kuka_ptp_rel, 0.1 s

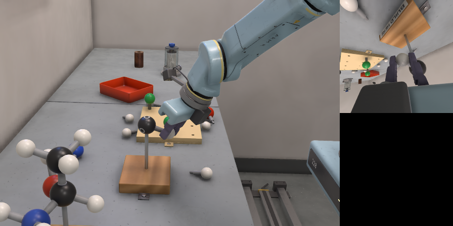R joints -57 46 -64 124 75 29 147, 546 41 120, 44 -19 -88, 58 80 12, 24. Torso joints 481. Base. Camera 554 819 475, 0 -93 -37, -100 -1 3

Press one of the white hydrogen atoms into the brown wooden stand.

PTP_REL {A1 -0.25, A2 -0.38, A3 0.13, A4 0.82, A5 1.23, A6 -0.54, A7 -1.07}
GRIP(0.0)
